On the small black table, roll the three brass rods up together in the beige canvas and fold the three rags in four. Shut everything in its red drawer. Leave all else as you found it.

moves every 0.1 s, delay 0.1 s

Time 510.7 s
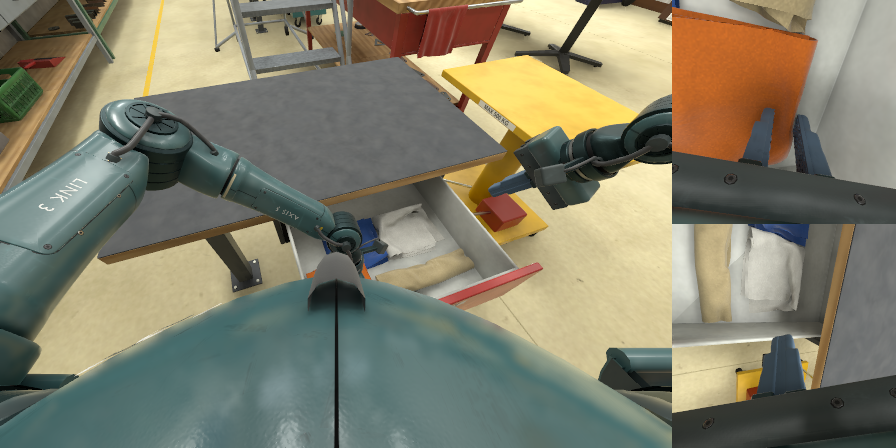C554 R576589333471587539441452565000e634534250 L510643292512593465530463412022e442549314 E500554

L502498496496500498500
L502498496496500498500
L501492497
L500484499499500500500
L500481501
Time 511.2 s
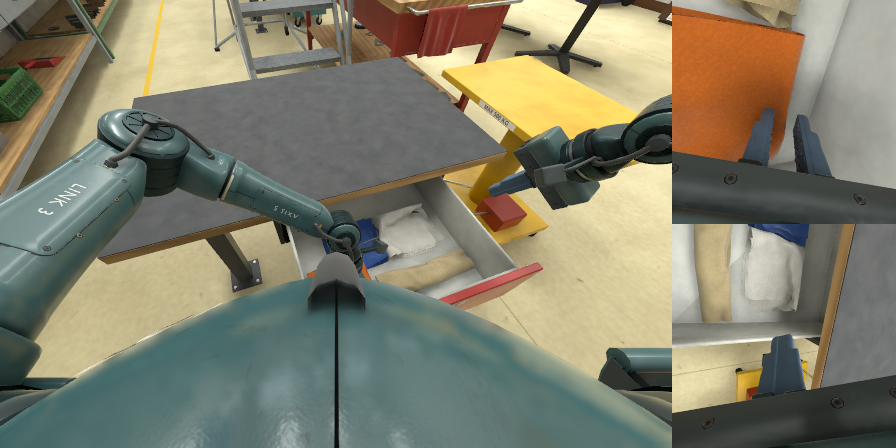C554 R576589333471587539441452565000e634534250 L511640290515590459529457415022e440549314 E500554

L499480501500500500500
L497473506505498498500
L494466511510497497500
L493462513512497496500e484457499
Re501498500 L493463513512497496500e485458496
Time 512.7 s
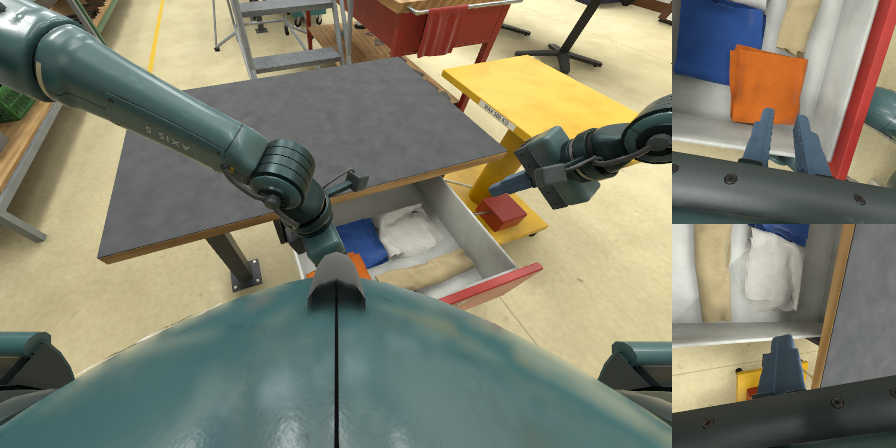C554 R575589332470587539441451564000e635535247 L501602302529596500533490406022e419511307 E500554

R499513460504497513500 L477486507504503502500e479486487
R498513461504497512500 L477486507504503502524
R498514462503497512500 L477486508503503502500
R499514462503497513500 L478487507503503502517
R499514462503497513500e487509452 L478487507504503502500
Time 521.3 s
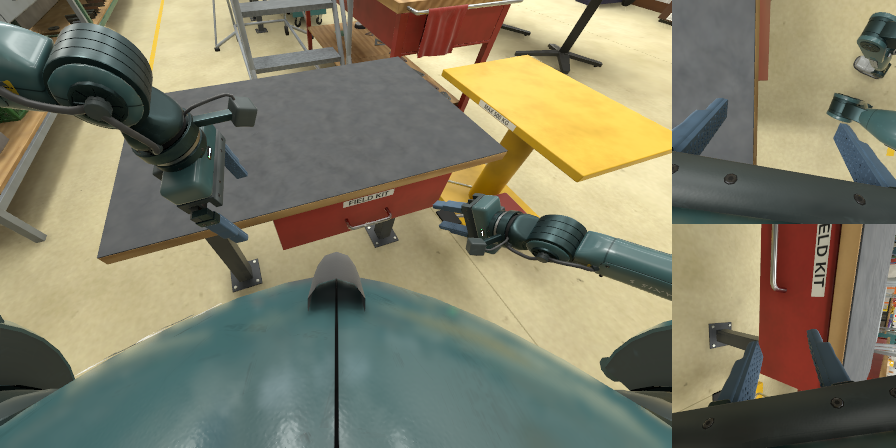C554 R561614337452559564455420540056e633552248 L463578314519597518516514402110e385504278 E500554

R512488482496500497540
R511489483496499498540
R507493489497499499500
hold
hold
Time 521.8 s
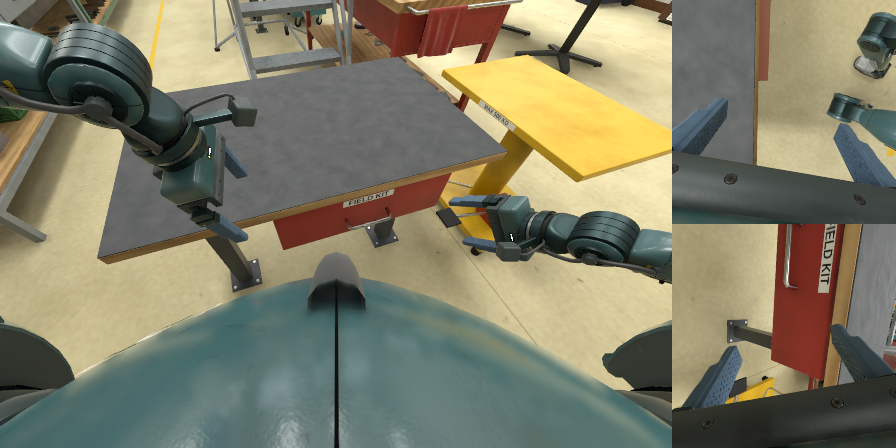C554 R566609330453565560453424545097e635542244 L463578315519596518516515402110e385504278 E500554

hold
hold
hold
hold
hold
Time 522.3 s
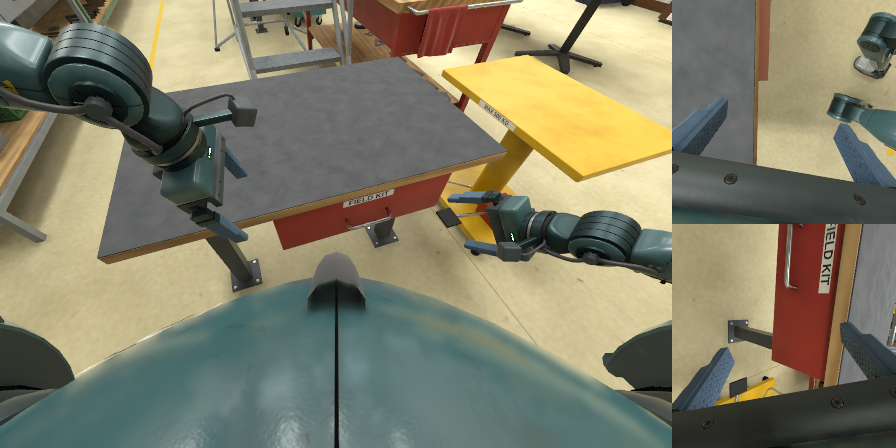C554 R566609330453565560452424545110e635542244 L463578314519596518516515402110e385504278 E500554

hold
hold
hold
hold
hold
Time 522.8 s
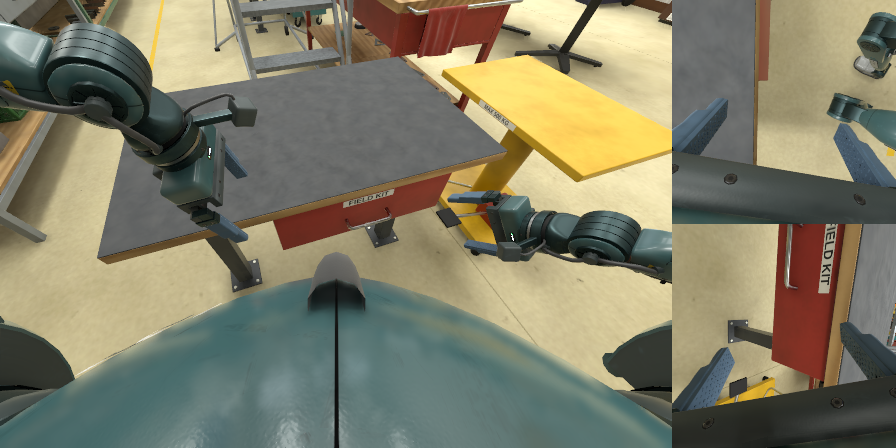C554 R566609330453565560452424545110e635542244 L463578314519596518516515402110e385504278 E500554

done
